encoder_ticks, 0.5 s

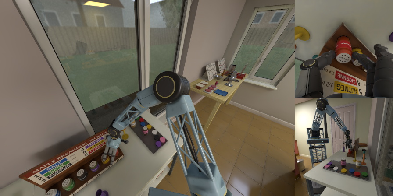R joints -25 44 38 113 -39 25 -92, 396 563 130, -3 24 -97, -100 -1 3, 48, tips 0 -37 175, 30 97 176, 0 34 178, -30 94 177. Torso joints 706. Base. Camera 27 220 929, 81 14 -57, 17 -99 0
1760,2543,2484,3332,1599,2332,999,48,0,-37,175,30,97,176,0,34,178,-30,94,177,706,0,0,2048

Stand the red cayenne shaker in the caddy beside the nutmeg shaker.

1737,2564,2453,3332,1579,2303,1016,34,0,-17,170,30,97,176,0,5,168,-30,94,177,706,0,0,2048
